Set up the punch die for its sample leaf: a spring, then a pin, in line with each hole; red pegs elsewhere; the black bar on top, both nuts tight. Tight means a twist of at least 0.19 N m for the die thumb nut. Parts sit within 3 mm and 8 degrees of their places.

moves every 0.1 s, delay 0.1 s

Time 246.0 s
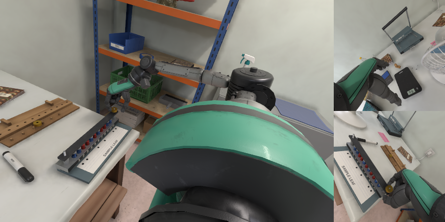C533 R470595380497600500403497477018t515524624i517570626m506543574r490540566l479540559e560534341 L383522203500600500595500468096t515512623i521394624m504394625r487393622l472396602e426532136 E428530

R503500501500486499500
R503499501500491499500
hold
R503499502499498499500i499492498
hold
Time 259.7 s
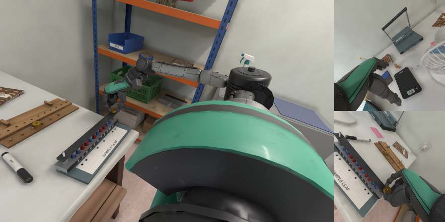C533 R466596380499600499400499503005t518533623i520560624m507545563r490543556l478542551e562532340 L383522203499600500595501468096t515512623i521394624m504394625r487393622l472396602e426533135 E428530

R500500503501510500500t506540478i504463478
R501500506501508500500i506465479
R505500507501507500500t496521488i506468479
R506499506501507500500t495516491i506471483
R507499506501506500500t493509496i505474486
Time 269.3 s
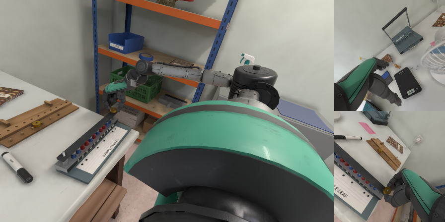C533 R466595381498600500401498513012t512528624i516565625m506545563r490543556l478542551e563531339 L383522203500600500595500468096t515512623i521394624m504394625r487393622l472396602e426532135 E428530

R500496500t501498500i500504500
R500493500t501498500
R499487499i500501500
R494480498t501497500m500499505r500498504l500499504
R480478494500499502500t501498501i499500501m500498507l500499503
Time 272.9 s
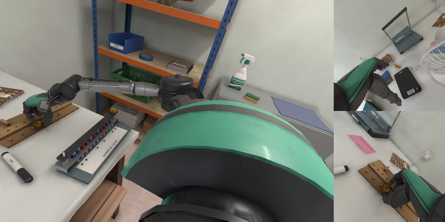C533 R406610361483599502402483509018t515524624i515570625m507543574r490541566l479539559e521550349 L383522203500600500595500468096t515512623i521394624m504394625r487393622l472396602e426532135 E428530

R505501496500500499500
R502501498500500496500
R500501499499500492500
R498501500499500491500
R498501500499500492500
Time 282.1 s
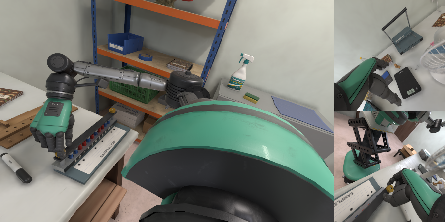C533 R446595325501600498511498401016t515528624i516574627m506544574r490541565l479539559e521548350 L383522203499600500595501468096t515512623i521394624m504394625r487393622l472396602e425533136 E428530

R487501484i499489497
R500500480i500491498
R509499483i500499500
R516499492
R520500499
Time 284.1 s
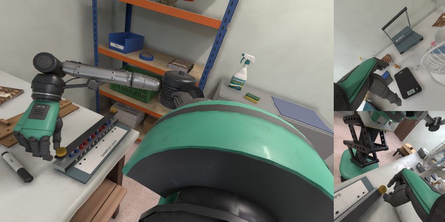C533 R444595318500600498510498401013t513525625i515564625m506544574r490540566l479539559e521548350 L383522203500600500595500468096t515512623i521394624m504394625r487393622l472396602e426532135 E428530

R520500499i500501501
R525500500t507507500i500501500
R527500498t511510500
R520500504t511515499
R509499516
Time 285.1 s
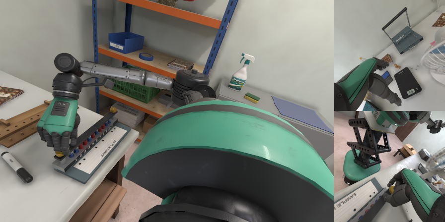C533 R450595325501600498510498401011t515529624i516565625m506544574r490540566l479539559e526546350 L383522203500600500595500468096t515512623i521394624m504394625r487393622l472396602e426532135 E428530

R476500500
R480500494i499494499
R489501485i499489499
R501500480i500491499
R509499482i500498500
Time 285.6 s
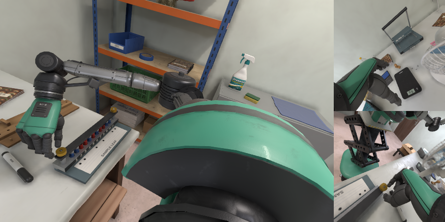C533 R444595319501600498510498401010t515528624i515564625m506544574r490540566l479539559e520549349 L383522203500600500595500468096t515512623i521394624m504394625r487393622l472396602e426532135 E428530

R515499492i500501500
R519499499i500502500
R524500500t507506500
R527500498t512509500
R521500504t513515499
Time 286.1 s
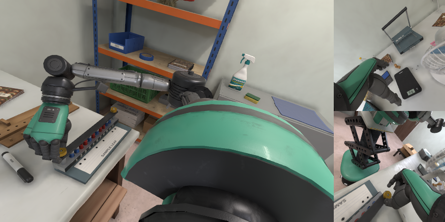C533 R453595318500600498510498401018t513521625i515564625m506544574r490540566l479539559e529546350 L383522203500600500595500468096t515512623i521394624m504394625r487393622l472396602e426532135 E428530

R510499516t506513498
R499500521t499501500
R492500519t497497500
R486500508t497496501
R483499499e483503500
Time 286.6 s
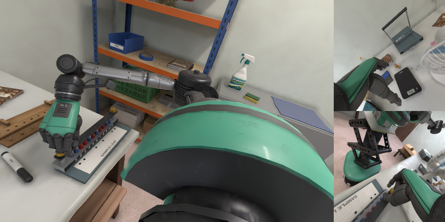C533 R452595325500600498510498401010t516529624i515565625m506544574r490540566l479539559e528546350 L383522203500600500595500468096t515512623i521394624m504394625r487393622l472396602e426532135 E428530

R488500492t499499500
R494499491i499501500
R497500492
R499500494
R500500496
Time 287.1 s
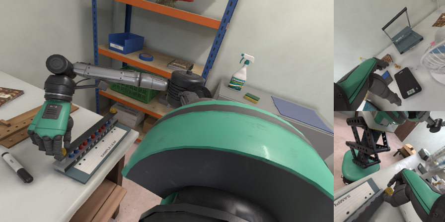C533 R449595322501600498510498401012t515528624i515566625m506544574r490540566l479539559e525547350 L383523203500600500595500468096t515512623i521394624m504394625r487393622l472396602e426533135 E428530

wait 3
Rt500502500
hold
hold
R501500500t500502500
Rt500503500
hold
hold
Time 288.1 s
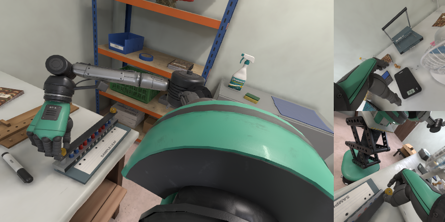C533 R449596321501600498510498401012t515528625i515566625m506544574r490540566l479539559e525546350 L383523203500600500595500468096t515512623i521394624m504394625r487393622l472396602e426533135 E428530

hold
hold
Rt500503499
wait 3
R501490499t500497499i500505500
R500483499t500495499i500506500
R496485500t500495499
R494497501t500496500
R494508501t500498501
R497513501
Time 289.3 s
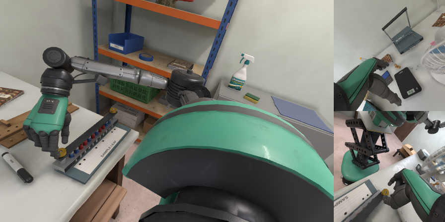C533 R447592322500600498510498401020t515522624i515571625m506544574r490540566l479539559e523547350 L383523203500600500595501468096t515512623i521394624m504394625r487393622l472396602e426533135 E428530

R500511500
R501506500
hold
hold
hold
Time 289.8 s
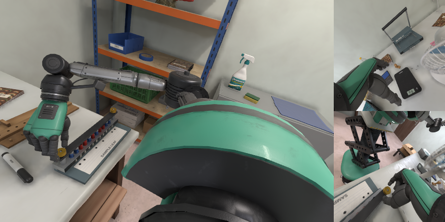C533 R447595322501600498510498401021t515522625i515571625m506544574r490540566l479539559e523547350 L383523203500600500595500468096t515512623i521394624m504394625r487393622l472396602e426533135 E428530

R500500507500502500500t501502500i500498500
R498500513500503500500t500506499i500496499
R490501514t500503500i500498500
R483501508t500502499i500495499
R483501496t501506499i501487498m500500498r500501499l500500499
R490500483t501511497i502482496m500500497r500500497l500500497
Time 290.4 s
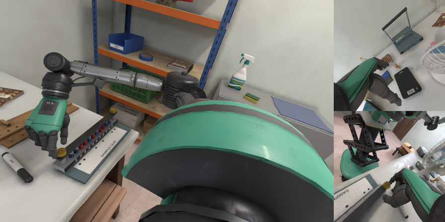C533 R443596326501600498508498400017t515526624i515573625m506544574r490540566l479539559e519549350 L383523203499600500595501468096t515512623i521394624m504394625r487393622l472396602e426533136 E428530

R500499476t501511497i502487497m500500497r500500497l501500497
R508499479t500509498i501492498m500500497r500500497
R515499490t499492503i498507503m500500503r500500503l500500503
R519500499t499488503i498510503m500500502r500501503l500500502
R523500501t502486503m500500502r500500502l500500502
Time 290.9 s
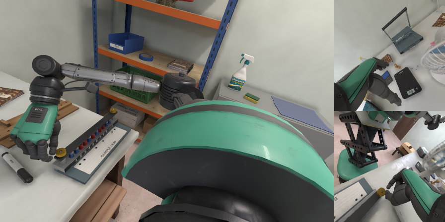C533 R445595317500600498508498400002t510536622i516562624m506543572r490540564l479539558e522548350 L383523203500600500595500468096t515512623i521394624m504394625r487393622l472396602e426533135 E428530

R526501501t506487503m500500502r500500501l500500501
R523501511500501499500t510489503
R517502523500501499500t518491504
R508504528t524492505
R497507523t520493503
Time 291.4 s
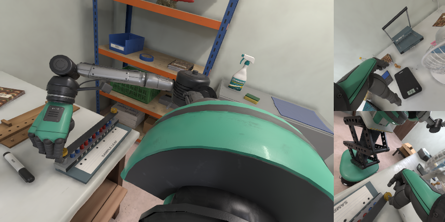C533 R452595322499600499508499400016t508524624i515567625m506544574r490540566l479539560e530545350 L383523203500600500595501468096t515512623i521394624m504394625r487393622l472396602e426533136 E428530

R485502511t506502500
R480499500t499505499e481504500
R477499499t496505499
R472498501i498501501
R477500493i497499500
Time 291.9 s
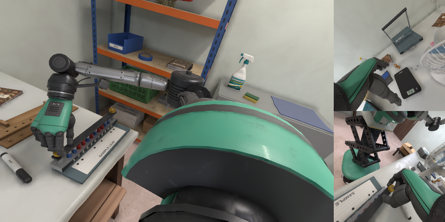C533 R446596326501600498508498400017t516525624i517571626m506544574r490540566l479539560e520548350 L383522203499600500595501468096t515512623i521394624m504394625r487393622l472396602e425533135 E428530

R486500483
R499500478i499492498
R508499479i500498499
R515499489
R520499497
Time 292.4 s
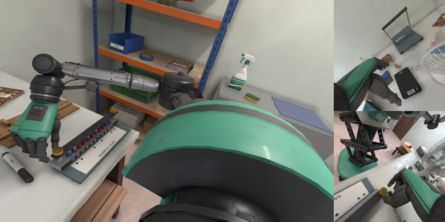C533 R443596318500600499507499400021t511519625i515567625m506544574r490540566l479539560e521548349 L383523203500600500595500468096t515512623i521394624m504394625r487393622l472396602e426533135 E428530

R525500498t507511500
R527500497t511514500
R520499505t510518499
R509499518t503508499
R499500524t499499500
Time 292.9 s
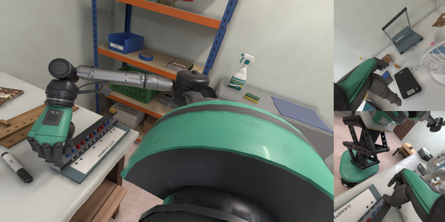C533 R452596320500600499507499400010t518530624i515567625m506544574r490540566l479539560e529545350 L383522203499600500595501468096t515512623i521394624m504394625r487393622l472396602e426533136 E428530

R493501521t497496500
R486500510t498496500
R482499500
R478499499
R478500501
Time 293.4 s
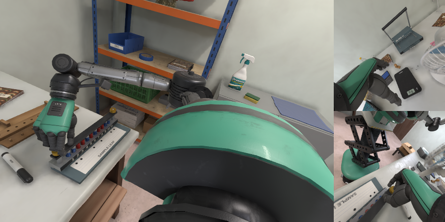C533 R447596325501600498508498400014t515527624i515567625m506544574r490540566l479539560e523548350 L383523203499600500595501468096t515512623i521394624m504394625r487393622l472396602e426533135 E428530

R480500494i499498500
R488500483i500491499e490501499
R500500478i501492499e501496501
R509499479i500498500
R515499490
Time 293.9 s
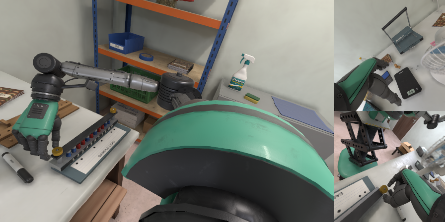C533 R442596319500600498507498400016t514524625i515566625m506544574r490540566l479539560e520548349 L383523203500600500595500468096t515512623i521394624m504394625r487393622l472396602e426533135 E428530

R520500497i500501500
R525500498t507511499
R527500496t511514499
R520499505t509517498
R509499518t503506499
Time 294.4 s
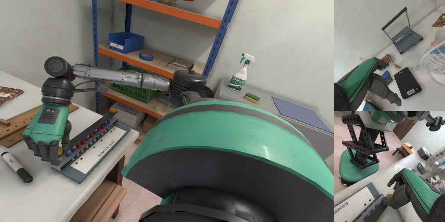C533 R452595317500600498508499400014t516527624i515567625m506544574r490540566l479539560e529545350 L383522203500600500595500468096t515512623i521394624m504394625r487393622l472396602e426532135 E428530

R499500524t499499500
R492501521t497496501
R486500510
R482499501
R479499499
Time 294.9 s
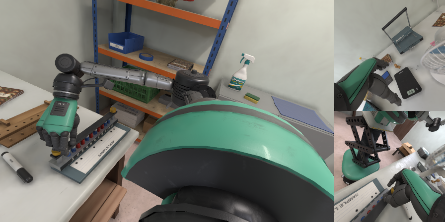C533 R449595326500600498507498400013t515527624i515567625m506544574r490540566l479539560e525547350 L383522203500600500595500468096t515512623i521394624m504394625r487393622l472396602e426532135 E428530

R478500501
R480500493
R488501483i499491499
R499500478i500492499
R508499480i500498500
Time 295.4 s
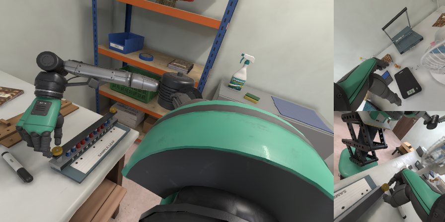C533 R442596321500600498507498400014t515526624i515567625m506544574r490540566l479539560e519549349 L383522203500600500595500468096t515512623i521394624m504394625r487393622l472396602e426532135 E428530

R515499490
R521499497i499501500
R525500498t507510499i500501500
R526500496t511514499
R520499505t509517498
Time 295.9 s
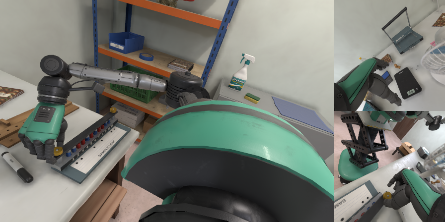C533 R450596318500600499507499400022t513519625i515567625m506544574r490540566l479539560e528546350 L383522203500600500595500468096t515512623i521394624m504394625r487393622l472396602e426532135 E428530

R510499518t503506499
R499500525t499499500
R492501521t497496501
R486500510
R483499499e483503500
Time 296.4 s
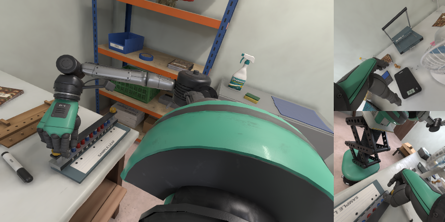C533 R451596326500600498507498400013t516528624i515567625m506544574r490540566l479539560e527546350 L383522203500600500595500468096t515512623i521394624m504394625r487393622l472396602e426532135 E428530

R488499492
R495499490
R500500490i499500500
R501500493
R501500496
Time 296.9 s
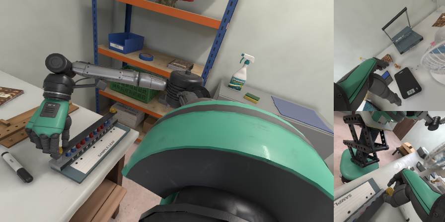C533 R447596322500600498507498400014t515527624i515567625m506544574r490540566l479539560e524547350 L383522203500600500595500468096t515512623i521394624m504394625r487393622l472396602e426532135 E428530

hold
hold
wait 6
R500490500t500496500i500504500
R499482500
R494485501
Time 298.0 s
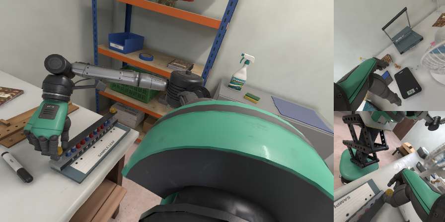C533 R447593322500600498507498400017t515525624i515569625m506544574r490540566l479539560e524546350 L383522203500600500595500468096t515512623i521394624m504394625r487393622l472396602e426532135 E428530

R490498502
R492509502
R496514501
R500511500
R501506500
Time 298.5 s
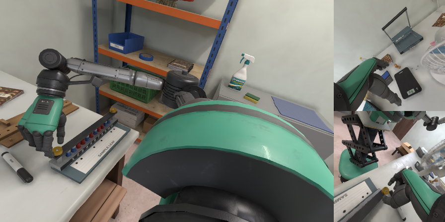C533 R444595322500600498507498400020t515523624i515571625m506544574r490540566l479539560e521548350 L383522203500600500595500468096t515512623i521394624m504394625r487393622l472396602e426532135 E428530

hold
hold
hold
R500499508500503500500t500502500i500499500
R498499515500505500500t500507499i500494499m500500499r500500499l500500499
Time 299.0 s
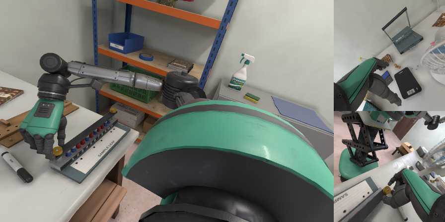C533 R444595323500600498506498400019t515523624i515571625m506544574r490540566l479539560e522548350 L383522203500600500595500468096t515512623i521394624m504394625r487393622l472396602e426532135 E428530

R491500516t500503500i500498500m499500500r500500501l501500500
R483500510t500503500i501492499m499500500r499500500
R483501496t501507498i502484497m500500498r500500498l500500498
R490501481t501512497i502480496m501500497r500500497l500500497
R500500472t501511497i501487497m501500497r500500497
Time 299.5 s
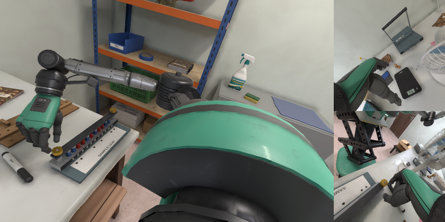C533 R439596324500600498503498400004t516533623i516562623m506544572r490540564l479539558e517550349 L383522203500600500595500468096t515512623i521394624m504394625r487393622l472396602e426532135 E428530

R508498475t500507498i501493498m500500497r500500497l501501497
R514498486t499489503i499510503m500500502r500500502l500500502
R519499497m500500502r500501503l500500503
R523501500t502486503m500500502
R526501501t506486503m500500502r500500502
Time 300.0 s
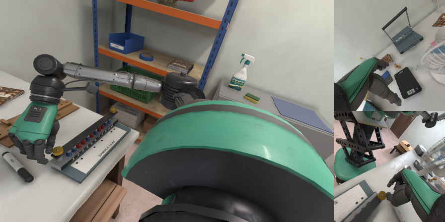C533 R445595317499600498503498400006t503534621i516567625m507543572r490541565l479539559e523548350 L383523203500600500595500468096t515512623i521394624m504394625r487393622l472396602e427532136 E428530

R523501512t510486504
R517502526t519485505
R508503534t526482506
R502504533t531476508
R492506519t523485503
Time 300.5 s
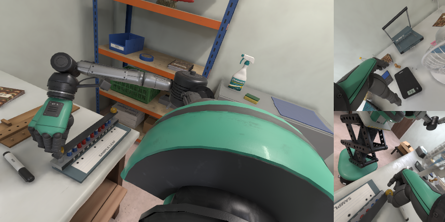C533 R449595326500600498504498400020t518521625i516568626m507543574r490540566l479539559e527547350 L383522203500600500595500468096t515512623i521394624m504394625r487393622l472396602e426533136 E428530

R482501504t500503500e483504499
R476499499t493508499i499499500e478503499
R471498501t492508499i498500500
R475499492i497499499
R484499480i497495499
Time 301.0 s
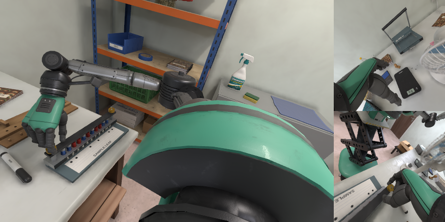C533 R440595326501600498504498400018t516525624i517574626m507543574r490540566l479539559e517549349 L383522203499600500595501468096t515512623i521394624m504394625r487393622l472396602e426532136 E428530

R497499474i498492498
R507499476
R515499486t500505499i500499500
R520500493t503512499i500501501
R525500494t508518499
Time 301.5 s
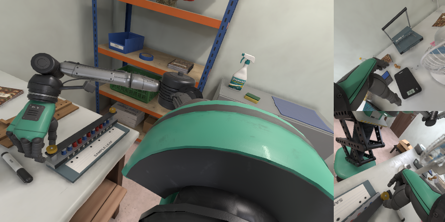C533 R443595318500600499503499400029t508512625i515567625m507543574r490540566l479539559e521548349 L383522203500600500595500468096t515512623i521394624m504394625r487393622l472396602e426532135 E428530

R525499493t510522498
R518498506t505519497
R510499522t500502500
R501500529t498495501
R494501525t498494501
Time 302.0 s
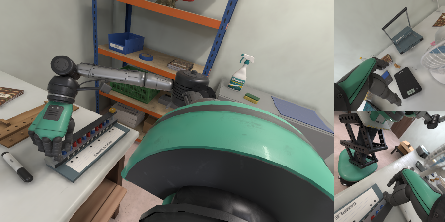C533 R450595324500600498503498400010t516530624i515568626m507543574r490540566l479539559e528546350 L383522203500600500595500468096t515512623i521394624m504394625r487393622l472396602e426532135 E428530

R486500512t499496501
R483499500t499498500
R487499491
R495500488
R500500489
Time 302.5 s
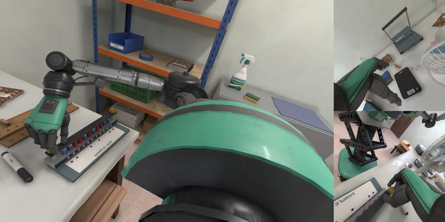C533 R444595325500600498503498400014t515526624i515568626m507543574r490540566l479539559e523548350 L383522203500600500595500468096t515512623i521394624m504394625r487393622l472396602e426532135 E428530

R501500492
R501500496
R500500498
hold
hold
hold
